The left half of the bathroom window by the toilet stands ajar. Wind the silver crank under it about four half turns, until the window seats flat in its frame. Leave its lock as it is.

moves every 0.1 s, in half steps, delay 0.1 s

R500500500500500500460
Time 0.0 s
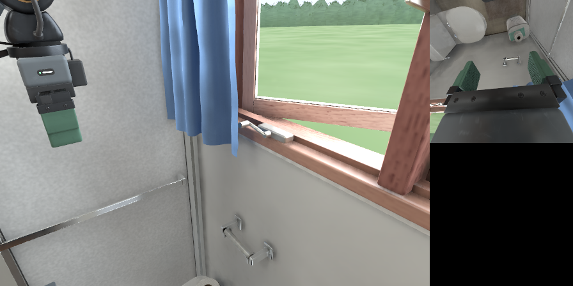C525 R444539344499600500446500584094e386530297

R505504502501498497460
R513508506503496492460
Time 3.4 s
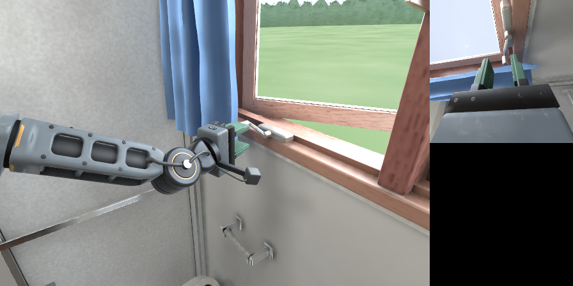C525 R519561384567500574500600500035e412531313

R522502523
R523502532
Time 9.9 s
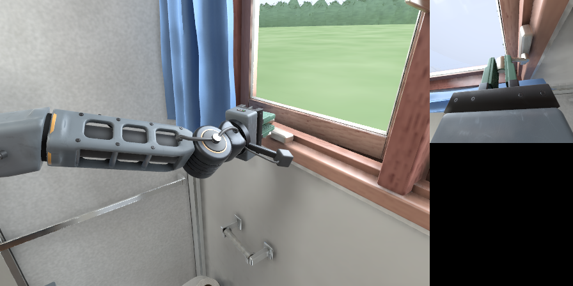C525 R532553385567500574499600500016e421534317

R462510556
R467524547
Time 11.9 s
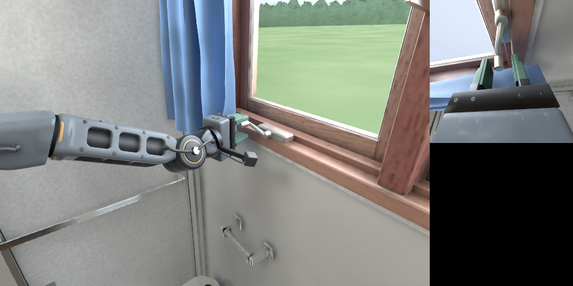C525 R520562402567500574500600500042e419534321

R482498454
R472496440
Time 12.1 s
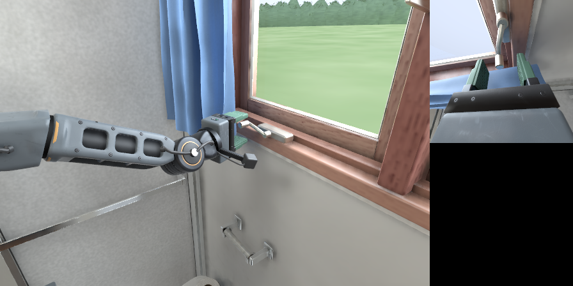C525 R519562399567500574500600500056e417533319

R463498429
R451498420
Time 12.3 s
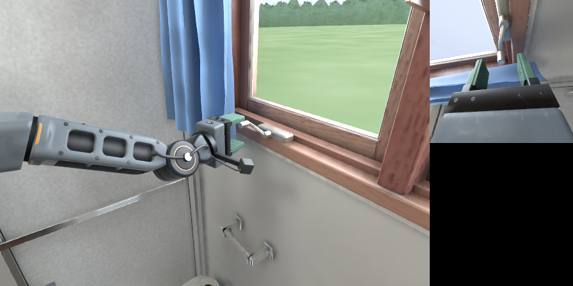C525 R516562393567500574500600500056e413531316

R444500419
R449500432
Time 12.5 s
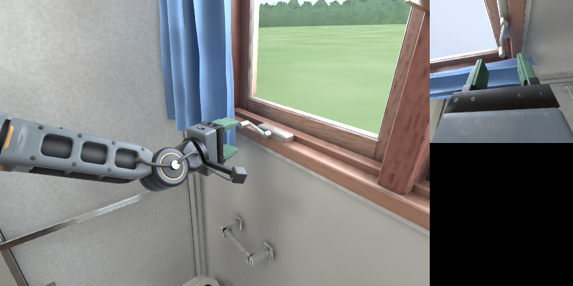C525 R513562386567500574500600500056e407530311

R461502451
R480502476
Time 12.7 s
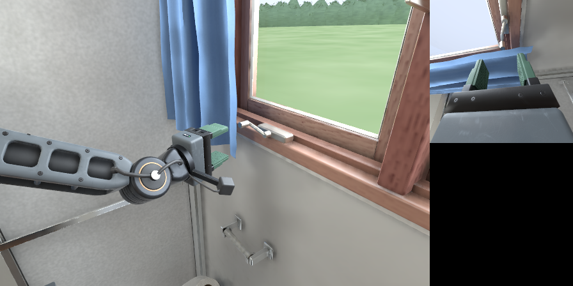C525 R506561378567500574500600500056e399529307

R493500492
hold
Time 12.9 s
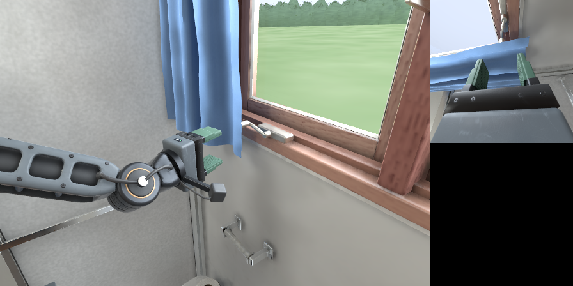C525 R502562373567500574500600500056e396529306

hold
hold
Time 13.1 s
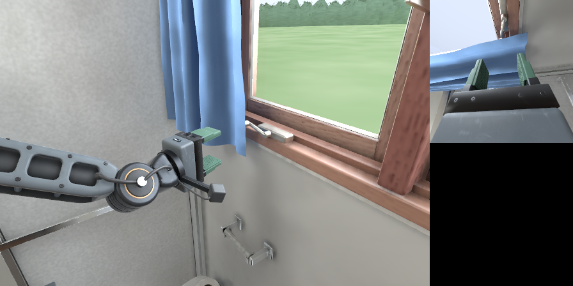C525 R502562373567500574500600500056e396529306

hold
hold
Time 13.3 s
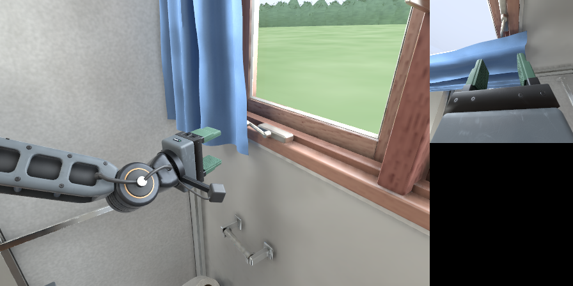C525 R502562373567500574500600500056e396529306

hold
hold
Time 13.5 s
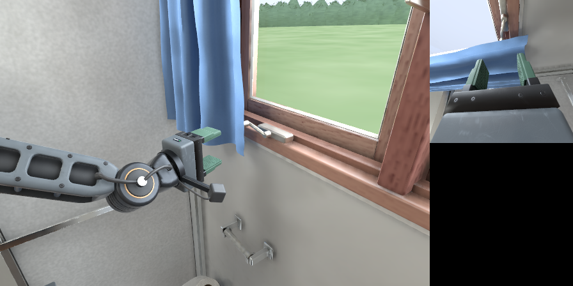C525 R502562373567500574500600500056e396529306

hold
hold
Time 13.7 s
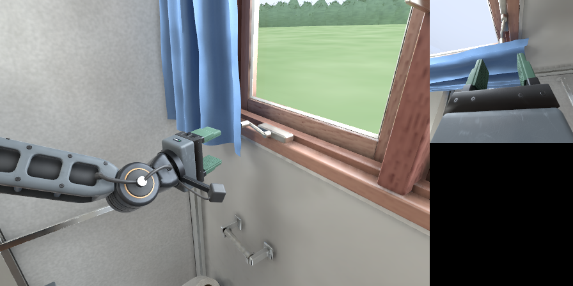C525 R502562373567500574500600500056e396529306

hold
hold
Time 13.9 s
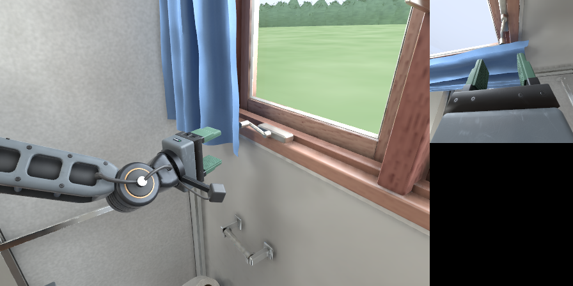C525 R502562373567500574500600500056e396529306

hold
hold
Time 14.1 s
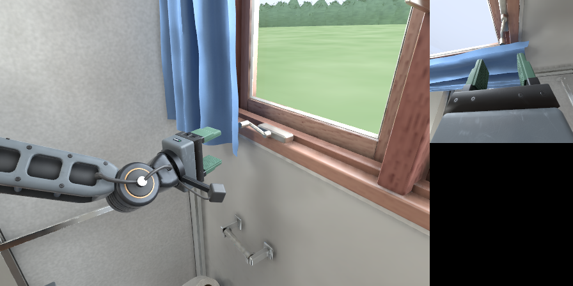C525 R502562373567500574500600500056e396529306

hold
hold
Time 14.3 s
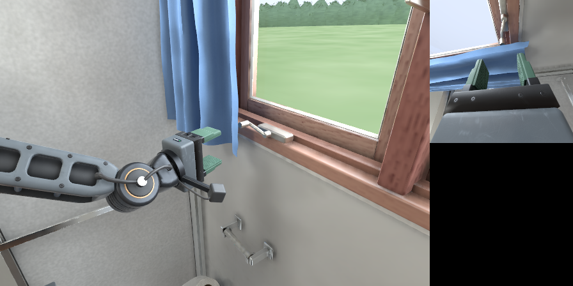C525 R502562373567500574500600500056e396529306

hold
hold
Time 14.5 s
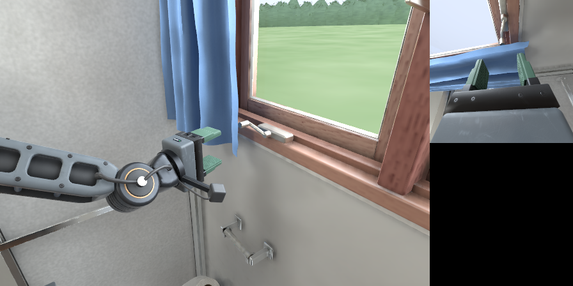C525 R502562373567500574500600500056e396529306

done
